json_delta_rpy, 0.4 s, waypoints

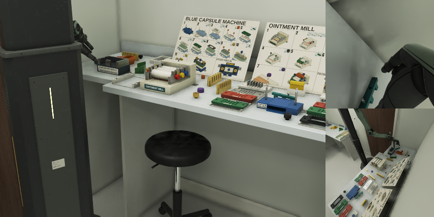R 538 -467 45, -8 -64 -76, 99 -12 0, 77, tips 20 -10 148, 20 120 150, 8 52 90, -14 49 79. Base. Camera -1432 378 533, 78 -52 -35, -55 -83 -1

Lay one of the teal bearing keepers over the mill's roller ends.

{"arm": {"position": {"x": -3.0, "y": -22.0, "z": -26.8}, "thumb": {"thumb_x": 0.0, "thumb_y": -0.3, "thumb_z": 0.2}, "index": {"index_x": -0.1, "index_y": 2.3, "index_z": -0.6}, "middle": {"middle_x": 0.1, "middle_y": -0.2, "middle_z": -0.4}, "ring": {"ring_x": 0.2, "ring_y": 0.2, "ring_z": -0.1}}, "base": {"forward": 0.3, "left": 0.0, "turn_left": 0.0}}
